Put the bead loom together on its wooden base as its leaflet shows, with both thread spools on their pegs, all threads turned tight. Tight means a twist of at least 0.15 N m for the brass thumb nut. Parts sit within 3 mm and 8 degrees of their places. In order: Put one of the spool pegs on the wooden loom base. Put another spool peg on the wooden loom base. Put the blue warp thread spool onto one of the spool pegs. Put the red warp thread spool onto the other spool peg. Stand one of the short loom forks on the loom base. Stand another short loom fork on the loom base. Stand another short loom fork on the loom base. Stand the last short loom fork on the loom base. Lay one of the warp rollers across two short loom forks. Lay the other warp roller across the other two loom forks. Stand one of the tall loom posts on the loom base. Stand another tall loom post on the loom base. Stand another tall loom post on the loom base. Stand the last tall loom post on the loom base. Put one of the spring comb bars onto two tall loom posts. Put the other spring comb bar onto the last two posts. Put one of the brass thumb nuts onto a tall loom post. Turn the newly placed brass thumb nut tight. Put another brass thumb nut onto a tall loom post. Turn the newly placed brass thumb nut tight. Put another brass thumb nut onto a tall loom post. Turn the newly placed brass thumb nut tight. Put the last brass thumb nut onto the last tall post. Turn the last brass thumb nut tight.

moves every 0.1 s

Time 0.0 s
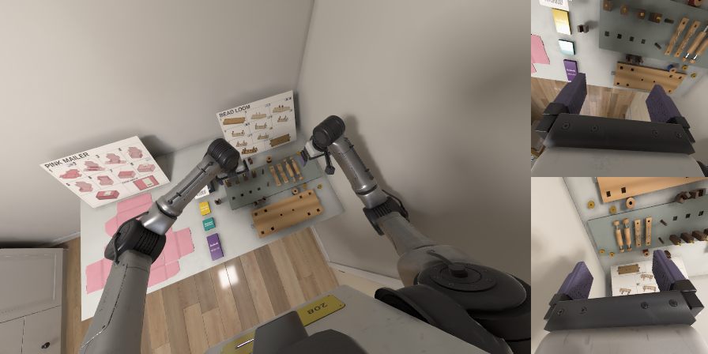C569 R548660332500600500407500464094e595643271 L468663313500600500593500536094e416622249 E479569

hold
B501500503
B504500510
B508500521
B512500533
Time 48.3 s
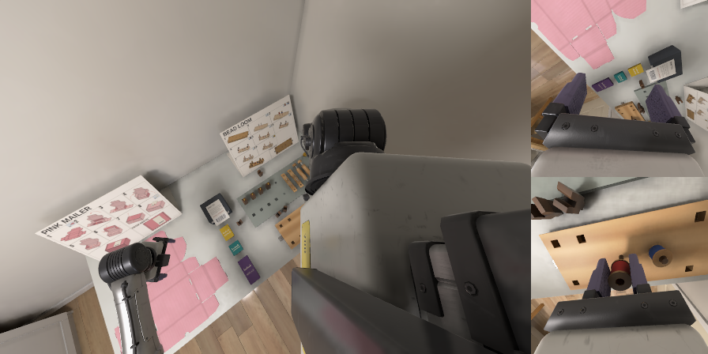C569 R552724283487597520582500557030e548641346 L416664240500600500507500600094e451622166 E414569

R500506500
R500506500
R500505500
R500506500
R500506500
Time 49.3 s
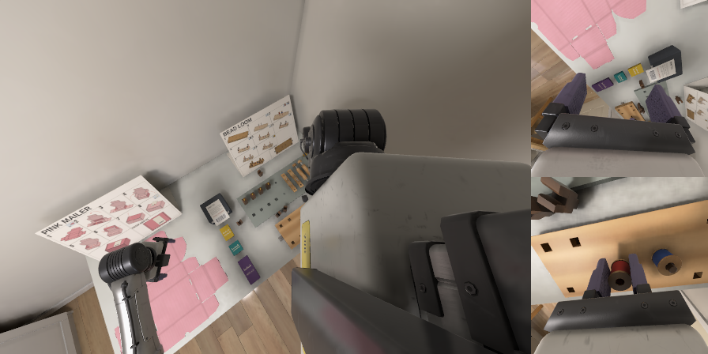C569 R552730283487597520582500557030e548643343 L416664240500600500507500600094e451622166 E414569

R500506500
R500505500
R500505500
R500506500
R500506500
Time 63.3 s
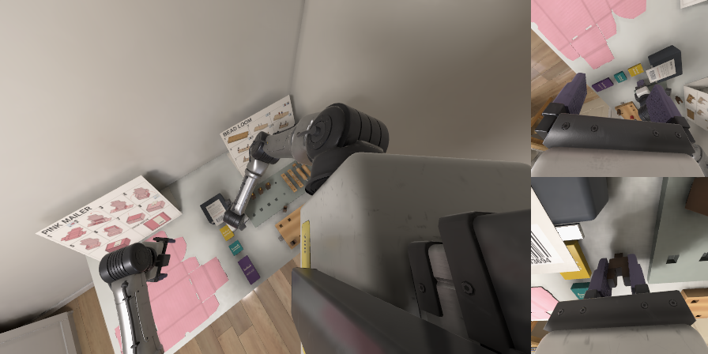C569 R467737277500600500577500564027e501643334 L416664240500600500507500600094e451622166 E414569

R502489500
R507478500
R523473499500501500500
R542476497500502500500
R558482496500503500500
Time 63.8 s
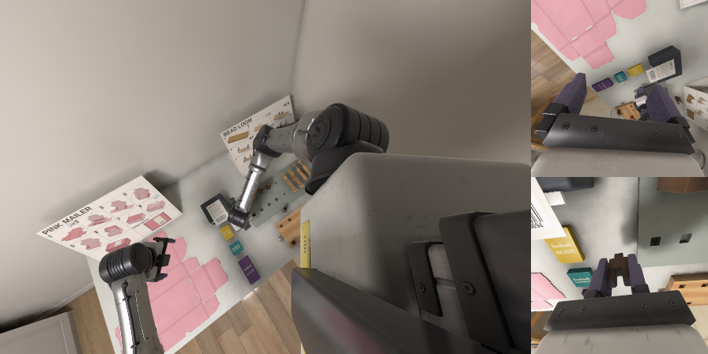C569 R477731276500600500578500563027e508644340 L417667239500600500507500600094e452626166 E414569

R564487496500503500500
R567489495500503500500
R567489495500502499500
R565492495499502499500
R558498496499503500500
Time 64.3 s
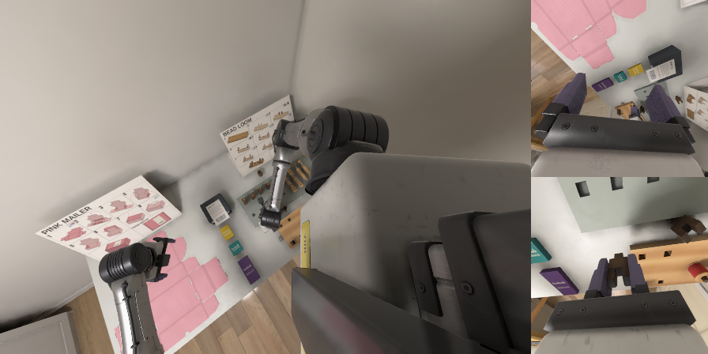C569 R508721274500600500581500559027e524641347 L416664240500600500507500600094e451622166 E414569

R542511497500502500500
R522521498
R506520499
R502513500
R500507500
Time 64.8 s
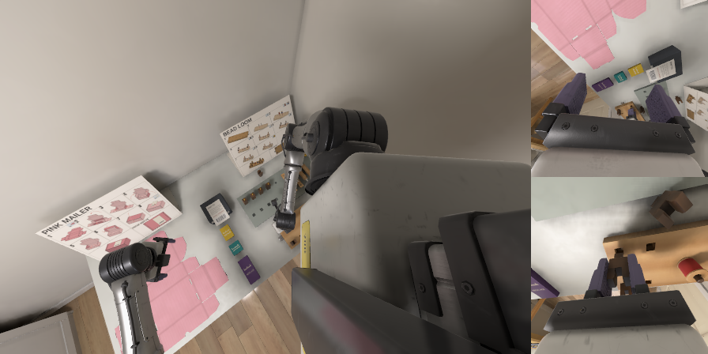C569 R520729274500600500582500558027e531643345 L416664240500600500507500600094e451622166 E414569

R499505500
R499503500
R500502501
hold
hold
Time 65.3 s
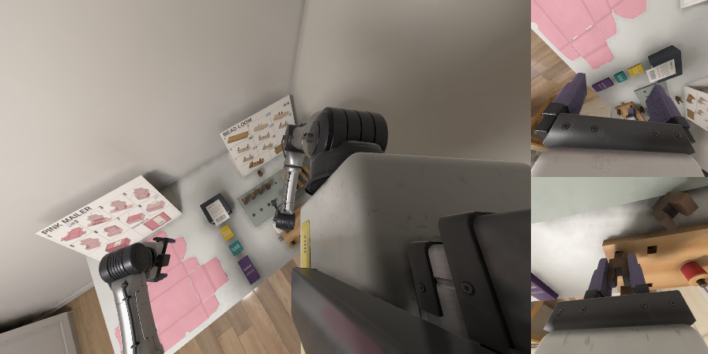C569 R520730274500600500582500558027e531644344 L416664240500600500507500600094e451622166 E414569

hold
R500501500
R500504500
R500505499
R500506499
R500506499
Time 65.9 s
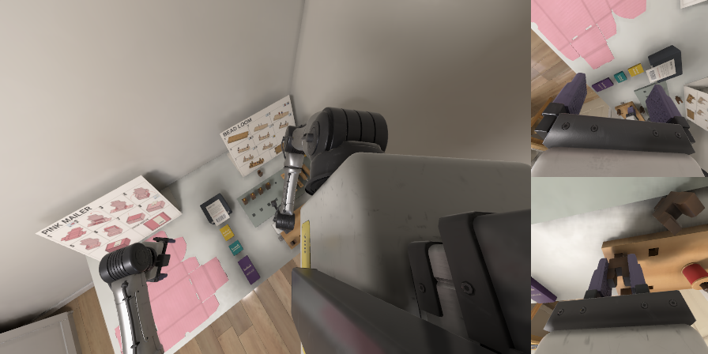C569 R520732273500600500582500558027e531644343 L416664240500600500507500600094e451622166 E414569

R500506500
R500506500
R500506500
R500506500
R500504500
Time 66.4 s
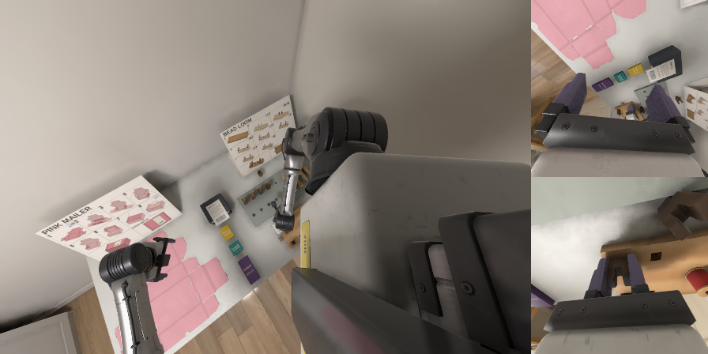C569 R520735273500600500582500558027e531645342 L416664240500600500507500600094e451622166 E414569

hold
hold
R500500500
hold
hold
hold
R500500500500500500510
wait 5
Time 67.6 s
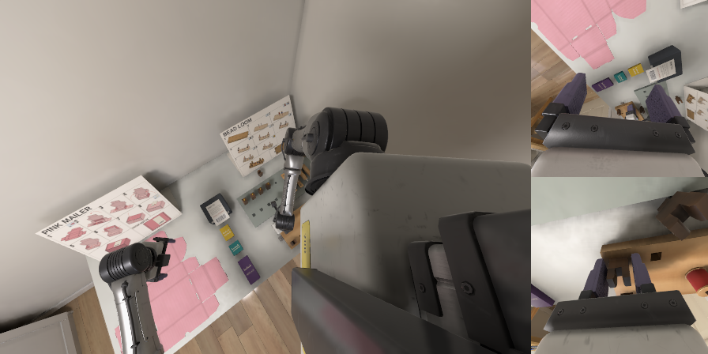C569 R520735273500600500582500558037e531645342 L416664240500600500507500600094e451622166 E414569

R500498500
R500491500
R500481501500499500504
R500469505500495500500
R502463512500488500500
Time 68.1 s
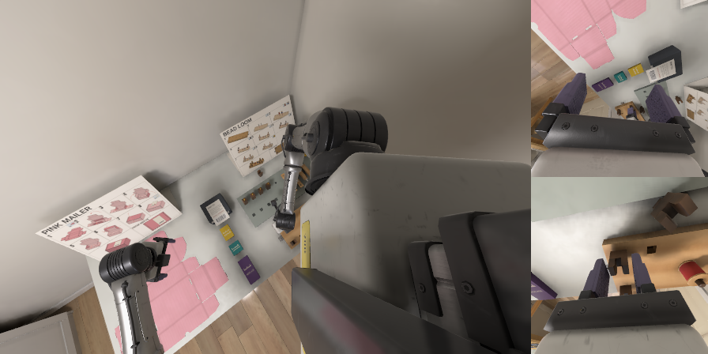C569 R520728274500600500580500560041e530643345 L416664240500600500507500600094e451622166 E414569

R504472526500474500500
R506485537500461500500
R506494541500457500500
R506499538500460500500
R505509527500471500500
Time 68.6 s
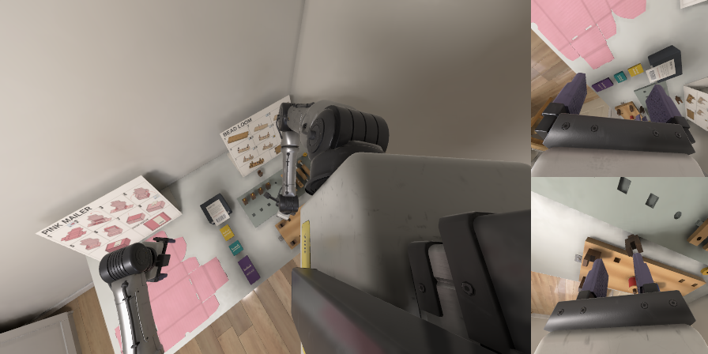C569 R523720291500600500532500595041e524630360 L416664240500600500507500600094e451622166 E414569

R503516517500482500500
R502515506
R501511502500498500500
R500507500
R500505499
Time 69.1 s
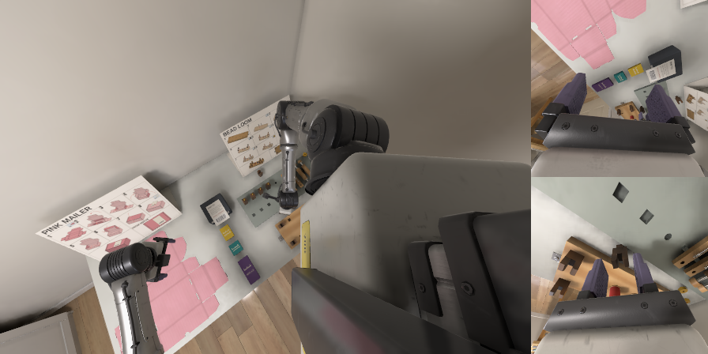C569 R524726295500600500516500599041e523630360 L416664240500600500507500600094e451622166 E414569

R500503500
R500502500
hold
hold
hold
R500506500
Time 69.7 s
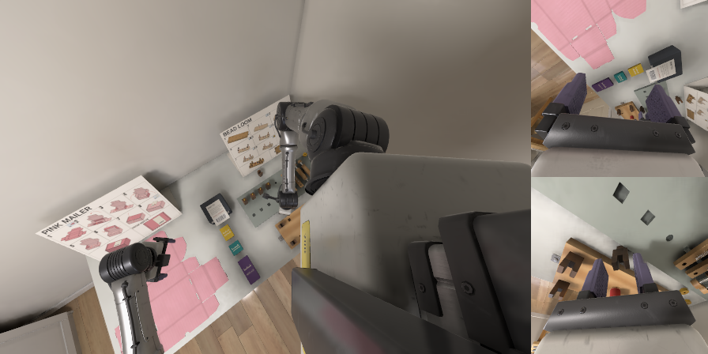C569 R524727295500600500516500599041e523630359 L416664240500600500507500600094e451622166 E414569

R500513500
R501517500
R501517500
R500514500
R499511500
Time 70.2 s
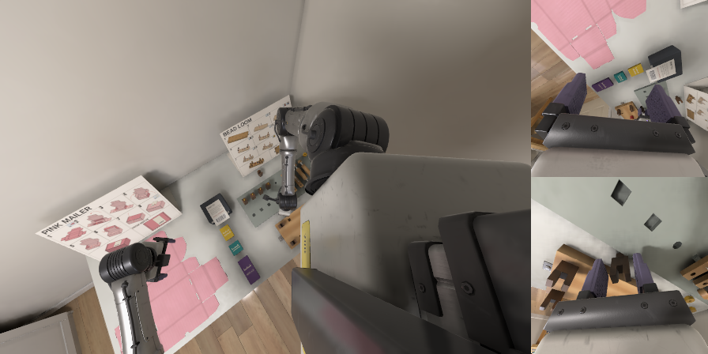C569 R524734295500600500516500599041e523633356 L416664240500600500507500600094e451622166 E414569

R500507501
R500505500500500500460
R500503500
R500502500
R500501500
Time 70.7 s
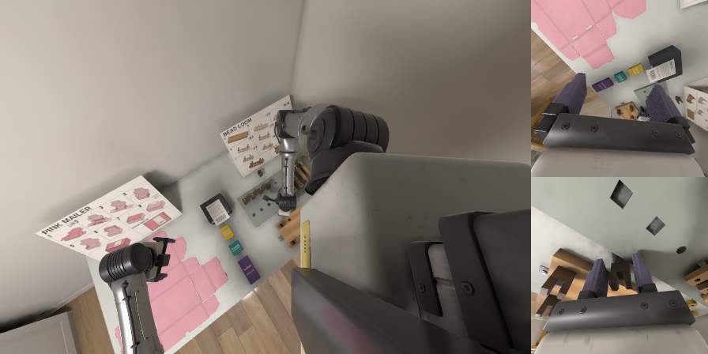C569 R524737295500600500516500599035e523635355 L416664240500600500507500600094e451622166 E414569

hold
hold
hold
hold
R500488500
R503476501500501500500
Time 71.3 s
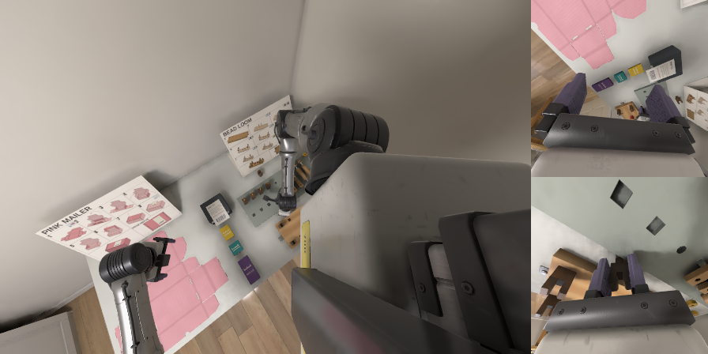C569 R524736295500600500516500599027e523634355 L416664240500600500507500600094e451622166 E414569

R513463502500504500500
R526458502500508500500
R544465503500513500500
R558480504500517500500
R567492504500520500500
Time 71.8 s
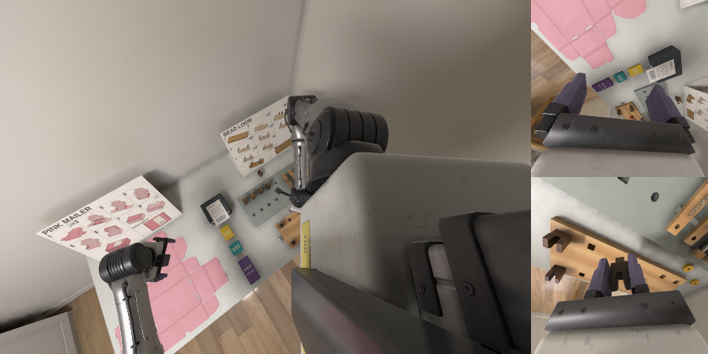C569 R541722295500600500533500594027e536630362 L417667239500600500507500600094e452626166 E414569

R568497504500521500500e538497500
R567500505500521500500
R567500505500520500500
R568500505500520499500
R567500505500520500500
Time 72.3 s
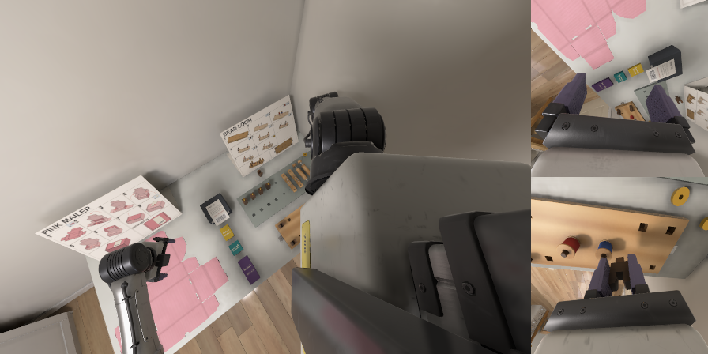C569 R575718299500600500564500577027e554624362 L416664240500600500507500600094e451622166 E414569

R565505504500520500500
R559510503500518500500
R539519502500512499500e519509483
R519525502500506500500e507513484
R504522501500502500500
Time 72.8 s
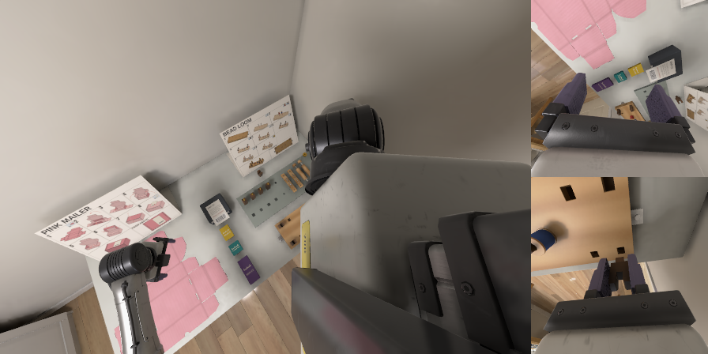C569 R599725300500600500582501558027e567627355 L416664240500600500507500600094e451622166 E414569

R501514500
R499507500
R499505500
R499503500
R500502500
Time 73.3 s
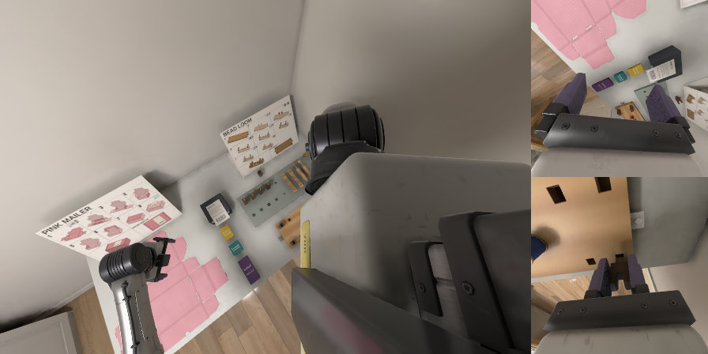C569 R599730300500600500582500558027e568629352 L416664240500600500507500600094e451622166 E414569

hold
R500501500
hold
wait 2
R499502500
R499505500
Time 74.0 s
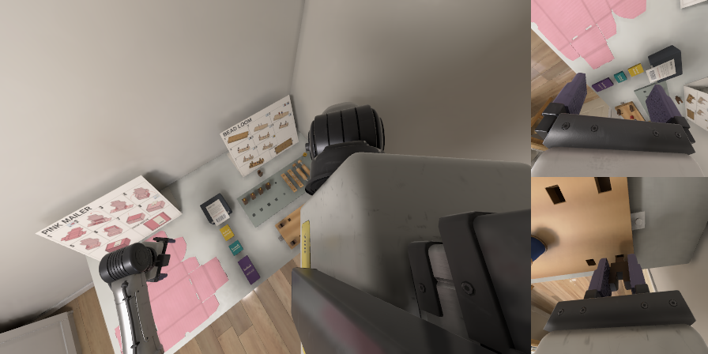C569 R599731300500600500582500558027e567629352 L416664240500600500507500600094e451622166 E414569

R499506500
R500506500
R500506500
R500506500
R500506500
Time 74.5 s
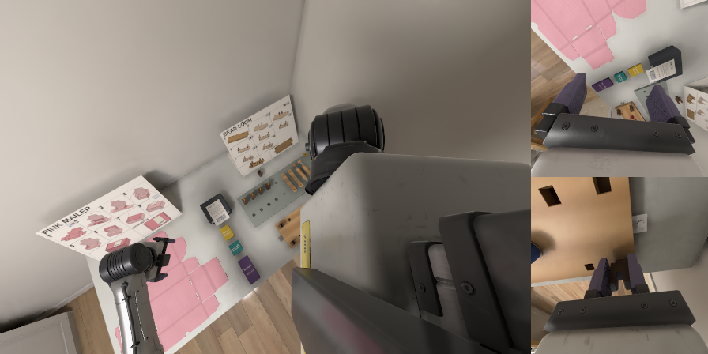C569 R599734301500600500582500558027e568631350 L416664240500600500507500600094e451622166 E414569

R500506500
R500505500
hold
hold
R500500500
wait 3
R500500500500500500510
hold
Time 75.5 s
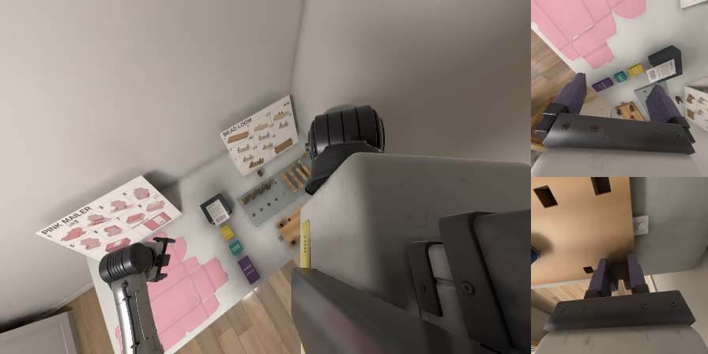C569 R599735301500600500582500558027e568631350 L416664240500600500507500600094e451622166 E414569

hold
hold
hold
hold
hold
R500492500
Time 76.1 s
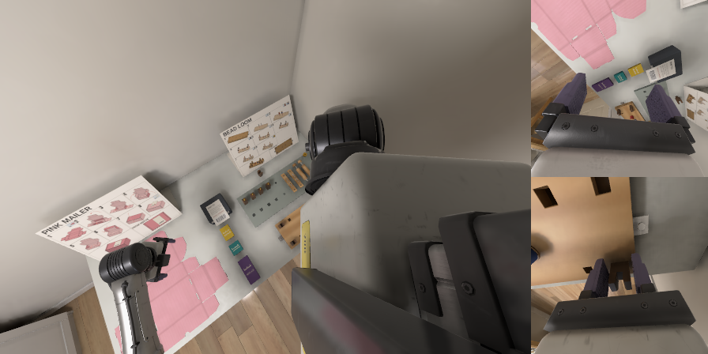C569 R599735301500600500582500558037e568632350 L416664240500600500507500600094e451622166 E414569

R500481500500500500504
R496467502500502500500
R488455505500505500500
R471461513500511500500
R453477521500517500500
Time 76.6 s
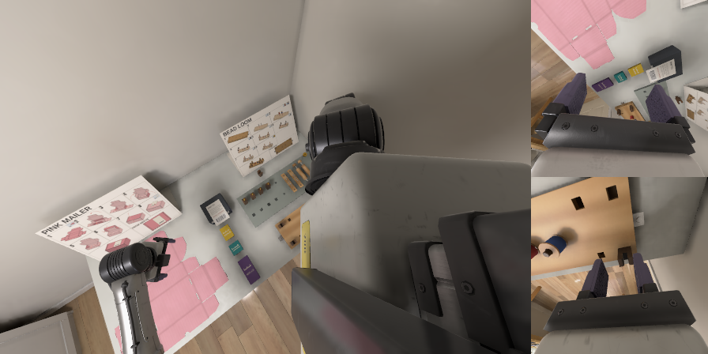C569 R594719303500600500586500551041e566622360 L416664240500600500507500600094e451622166 E414569

R439492526500522501500
R436497527500523501500
R437499527500523500500e472482520
R437500527500523500500e472483518
R436500527500523500500
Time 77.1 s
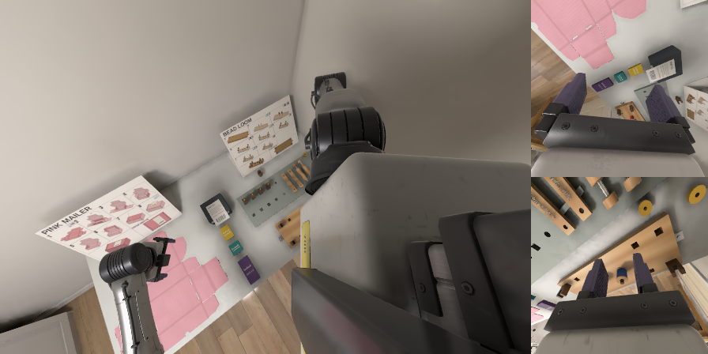C569 R562717316500600500599500514041e552611372 L416664240500600500507500600094e451622166 E414569

R438499527500523500500
R438499527500523500500
R438499527500523500500
R437499528500523500500
R437499527500523500500
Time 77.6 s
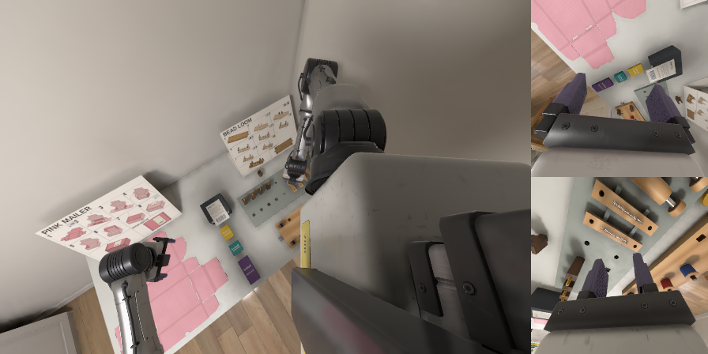C569 R530716330500600500596500473041e542604377 L416664240500600500507500600094e451622166 E414569

R438500527500523500500
R438500527500523501500
R439502527500522501500
R442505524500521500500
R456513518500516500500
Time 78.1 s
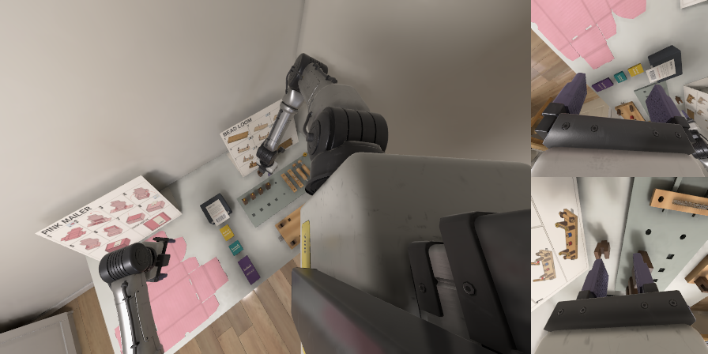C569 R499717344500600500578500437041e532604377 L416664240500600500507500600094e451622166 E414569

R475523510500509500500
R492523504
R499516500500501500500
R500508501
R500506500
